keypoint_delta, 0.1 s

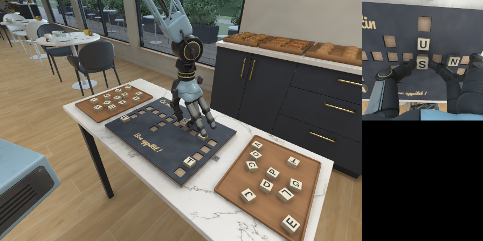R 22 423 601, 1 100 0, 75 -1 -67, 27, tips 0 -27 176, 30 115 165, 0 23 178, -30 115 165. Camera 485, 1 58 81, 100 -1 0

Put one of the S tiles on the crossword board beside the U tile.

R500501500511501490489501510t500501500i500500500m500497499r500503497
